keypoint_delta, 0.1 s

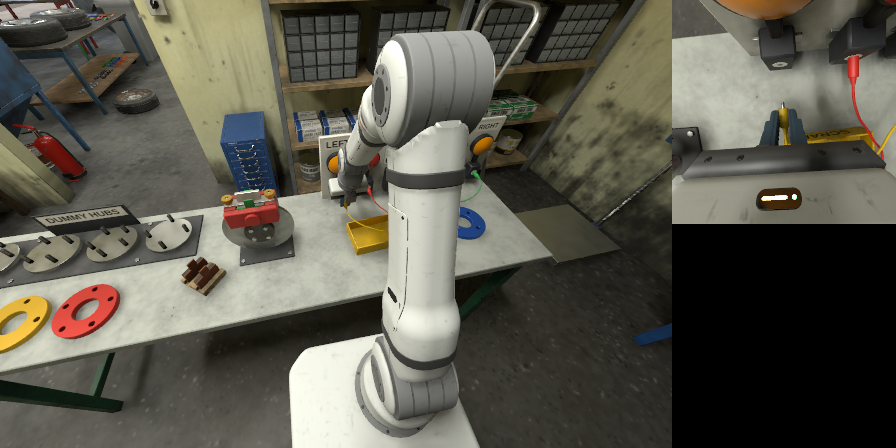R 30 572 595, -6 95 31, 98 0 21, 13. Base. Head -10 49. Camera 654, 0 75 66, 100 0 0

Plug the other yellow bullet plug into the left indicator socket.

R495513523512500503487500498 B500500500
